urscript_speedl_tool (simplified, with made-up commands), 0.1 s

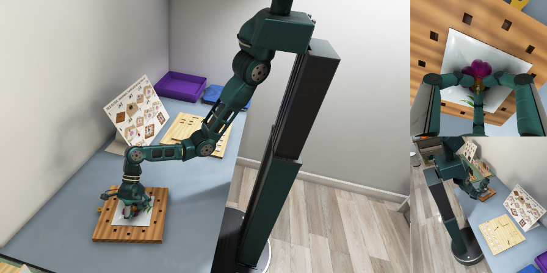R -207 833 593, 0 100 1, 11 -1 99, 19, tips 0 -18 136, 15 9 136, -16 9 136. Base. Camera 857, 5 60 80, 100 -9 0

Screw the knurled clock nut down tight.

speedl(in_tool([0.000, 0.000, 0.000, -0.01, -0.01, 1.85]), a=5)
rq_move(248)
set_thumb([0.000, 0.000, 0.000])
set_index([0.000, 0.000, 0.000])
set_middle([0.000, 0.000, 0.000])
set_base([0.000, 0.000, 0.00])
